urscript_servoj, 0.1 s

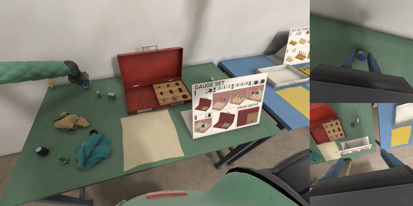R joints 164 68 -140 91 -66 111 -163, 625 -636 649, 0 0 -100, 0 -100 0, 110. L joints 93 40 -119 84 72 -46 56, 962 294 47, 43 0 -90, 0 -100 0, 37. Torso joints 758. Base. Head -14 49. Camera 139 -22 664, 63 -16 -76, -25 -97 0
servoj([2.8651, 1.1791, -2.4355, 1.5939, -1.1598, 1.9338, -2.8500]) # right
rq_move(0) # right
servoj([1.6248, 0.7017, -2.0793, 1.4640, 1.2585, -0.8026, 0.9702]) # left
rq_move(169) # left
set_torso([0.758])
set_base([0.000, 0.000, 0.0000])
set_head([-0.2490, 0.8491])

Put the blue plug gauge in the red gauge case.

servoj([1.6243, 0.7002, -2.0790, 1.4627, 1.2595, -0.8035, 0.9693]) # left
rq_move(183) # left
set_base([0.000, 0.000, 0.0004])
